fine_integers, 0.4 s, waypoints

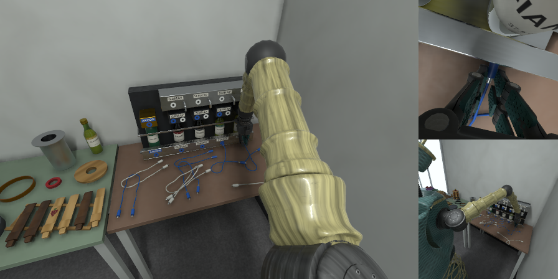R 662 -843 41, 2 -11 -99, -43 -90 10, 13. Base. Head -42 37. Camera 116 -61 761, 59 -53 -60, -67 -74 0
66225,-84287,4100,29571,-6733,615,1347,0,0,0,-7344,6458

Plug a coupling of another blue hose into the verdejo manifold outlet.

66079,-84135,4171,29619,-6635,590,2882,0,0,0,-7317,6459
